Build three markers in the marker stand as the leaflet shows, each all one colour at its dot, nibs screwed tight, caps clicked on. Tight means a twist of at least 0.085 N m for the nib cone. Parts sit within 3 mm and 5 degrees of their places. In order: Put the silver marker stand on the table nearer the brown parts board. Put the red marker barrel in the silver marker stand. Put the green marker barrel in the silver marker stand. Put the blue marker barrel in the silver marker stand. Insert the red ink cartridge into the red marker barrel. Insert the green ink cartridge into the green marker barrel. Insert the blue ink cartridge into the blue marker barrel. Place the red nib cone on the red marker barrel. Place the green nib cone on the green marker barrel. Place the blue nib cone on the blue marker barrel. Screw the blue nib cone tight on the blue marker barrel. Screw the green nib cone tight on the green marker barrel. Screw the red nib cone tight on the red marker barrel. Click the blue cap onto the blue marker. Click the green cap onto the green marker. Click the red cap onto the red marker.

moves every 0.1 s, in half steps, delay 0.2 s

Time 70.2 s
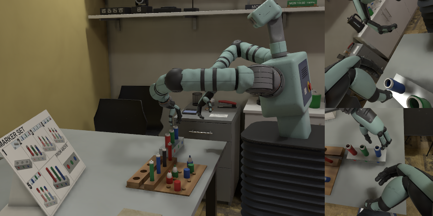C514 R550609660510564424436563545044t513511604i520568605m506567605e604538736 L512621666500600499437500422039t512487605i520435606m505435605e513553580

L488482400500488500500t501496499
L489488396500488500500t501492498i500504499m500503499
L489492396498486499500t500499500i500501500m500501500
L489494394498488499500
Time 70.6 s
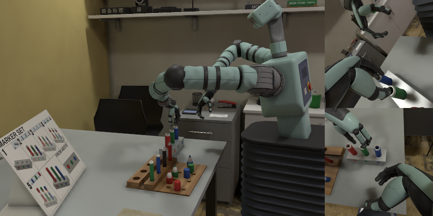C514 R550609660510564424436563545044t513511604i520568605m506567605e604538736 L510617647499600500445500416027t513480604i520440606m505440605e514548559

L489494394498488499500
L489496396498486499500t500502500
L489500398498486499500
L492502411498488499500
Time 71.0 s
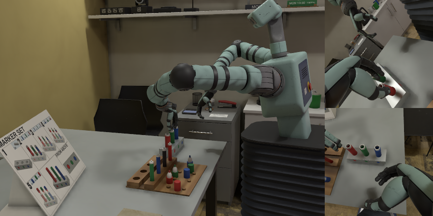C514 R550609660510564424436563545044t513511604i520568605m506567605e604538736 L507616623499600500454500411026t513480605i520441606m505441605e521545539

L492504432498488499500
L497502464
L501498489
hold
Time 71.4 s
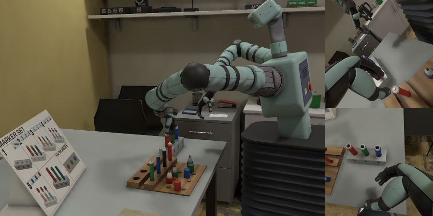C514 R550609660510564424436563545044t513511604i520568605m506567605e604538736 L505617606500600500463500407027t513481604i520441606m505441605e528543528

L502496501500500500500
hold
L503500499
L504518502
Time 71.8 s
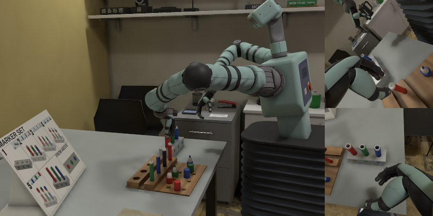C514 R549609660510564424437563545044t513511604i520568605m506567605e604538736 L505617605500600500463500407027t513481604i520441606m505441605e528543528

L502534505
L503538504
L504534502
L503520499
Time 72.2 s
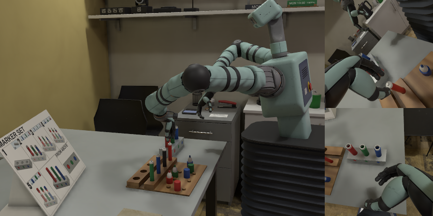C514 R550609660510564424436563545044t513511604i520568605m506567605e604538736 L505623606500600500463500407027t513481604i520441606m505441605e526546530

hold
hold
hold
hold
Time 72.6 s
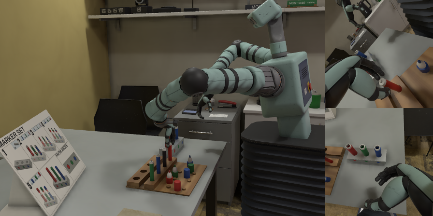C514 R549609660510564424436563545044t513511604i520568605m506567605e604538736 L505627606500600500463500407027t513481604i520441606m505441605e526548530

hold
L501496503
hold
hold
hold
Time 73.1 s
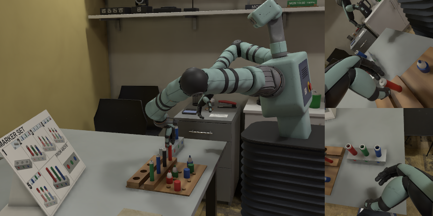C514 R549609660510564424437563545044t513511604i520568605m506567605e604538736 L504627606500600500463500407027t513481604i520441606m505441605e526548530

Lt500495500i500506500m500505500
hold
Li500506500m500505500
Lt500496500i500506500m500505500
Lt500496500i500506500m500505500
Lt500496500i500506500m500505500
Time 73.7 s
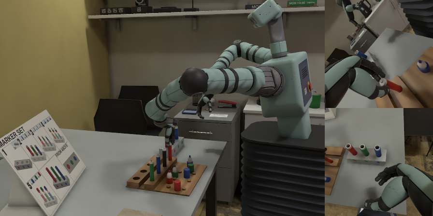C514 R549609660510564424436563545044t513511604i520568605m506567605e604538736 L504627606500600500463500407017t513476604i520447606m505446605e526548530

Lt500501500m500505500
Lt500501500i500501499m500505500
Lm500506500
Lt500497499i500503499m500501499
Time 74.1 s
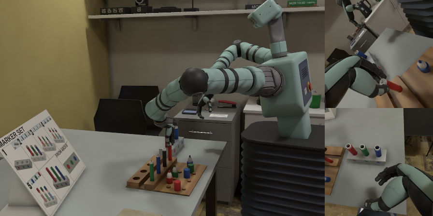C514 R550609660510564424436563545044t513511604i520568605m506567605e604538736 L505626606500600500463500407011t513475605i520452606m505451606e526548530

Lt501492498i499506499m500501498
Li499505499
hold
hold
